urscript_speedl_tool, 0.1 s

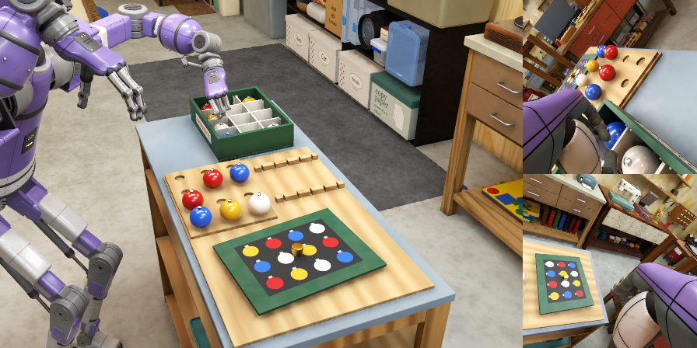R -278 417 906, 0 100 0, 96 0 -29, 96, tips 15 -12 123, 21 106 124, 4 106 125, -13 107 122. L -137 733 1496, 22 97 -2, -8 4 100, 5, tips 18 -32 107, 18 -62 108, 6 -43 73, -10 -40 66. Base. Camera 825, -1 53 85, 100 2 0

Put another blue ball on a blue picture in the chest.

speedl(in_tool([0.000, 0.000, 0.000, 0.00, 0.00, 0.00]), a=5) # right
rq_move(0) # right
set_thumb([0.000, 0.000, 0.000]) # right
set_index([0.000, 0.000, 0.000]) # right
set_middle([0.000, 0.000, 0.000]) # right
set_ring([0.000, 0.000, 0.000]) # right
speedl(in_tool([-0.031, -0.218, -0.020, -0.10, 0.00, -0.21]), a=5) # left
rq_move(241) # left
set_thumb([0.000, 0.000, 0.000]) # left
set_index([0.000, 0.000, 0.000]) # left
set_middle([0.000, 0.000, 0.000]) # left
set_ring([0.000, 0.000, 0.000]) # left
set_base([0.000, 0.000, 0.00])
